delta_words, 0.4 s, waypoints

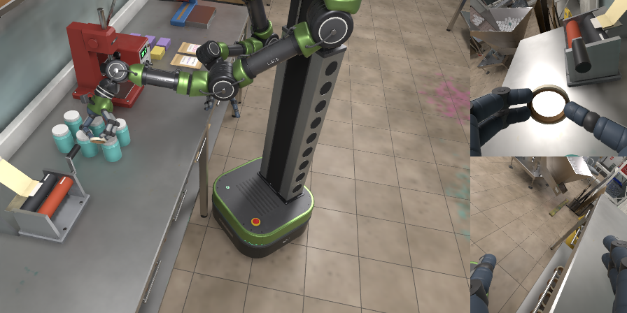R 6 894 1104, 6 50 -87, -77 -53 -36, 126, tips 0 -75 146, 12 74 147, -12 74 147. L -392 825 839, 6 50 -86, -90 41 18, 34, tips 0 25 128, 12 -25 130, -12 -27 131. Camera 980, 4 72 69, 100 -6 0

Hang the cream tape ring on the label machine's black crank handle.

R near 1 tipaway 0t500500500i500500500m500500500 L left 50 away 8 tipnear 6 cw 11 tipleft 8 close 14t500490495i500506497m500509497
